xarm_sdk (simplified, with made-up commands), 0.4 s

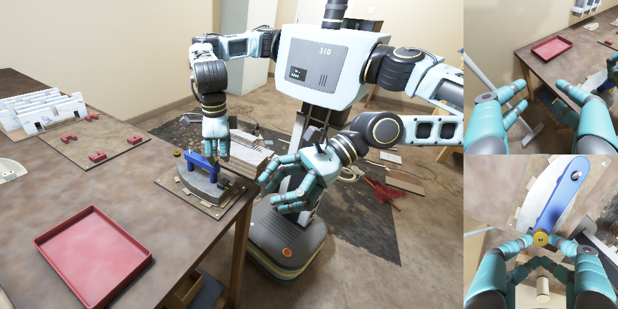R 514 -5 128, -8 9 -99, -77 -64 0, 19, tips 18 -18 130, 19 18 130, -19 5 126, -19 -6 126. L 560 206 179, 72 -40 -57, -49 -87 0, 44, tips 19 30 131, 19 -30 131, -19 -30 131, -19 30 131. Base. Camera 862 370 491, -60 -57 -57, -71 70 5
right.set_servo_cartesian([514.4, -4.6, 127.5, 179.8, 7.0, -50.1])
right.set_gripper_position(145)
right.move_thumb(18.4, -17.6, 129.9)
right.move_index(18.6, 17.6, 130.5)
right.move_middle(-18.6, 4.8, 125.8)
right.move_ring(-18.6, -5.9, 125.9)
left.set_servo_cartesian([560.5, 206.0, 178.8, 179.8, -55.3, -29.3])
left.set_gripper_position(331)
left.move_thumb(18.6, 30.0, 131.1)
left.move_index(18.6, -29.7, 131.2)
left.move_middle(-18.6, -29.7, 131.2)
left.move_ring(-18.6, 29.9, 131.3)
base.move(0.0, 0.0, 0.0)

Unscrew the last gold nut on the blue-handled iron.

right.set_servo_cartesian([515.9, -3.6, 130.2, 180.1, 6.8, -54.2])
right.set_gripper_position(79)
right.move_thumb(18.4, -18.6, 129.9)
right.move_index(18.6, 16.7, 130.5)
right.move_middle(-18.6, 5.8, 125.8)
right.move_ring(-18.6, -4.9, 125.9)
left.set_servo_cartesian([560.2, 205.8, 179.0, 179.8, -55.2, -29.3])
left.set_gripper_position(332)
left.move_thumb(18.6, 29.9, 130.8)
left.move_index(18.6, -29.6, 131.3)
left.move_middle(-18.6, -29.6, 131.3)
left.move_ring(-18.6, 30.6, 130.5)
base.move(-0.1, -0.2, 0.0)
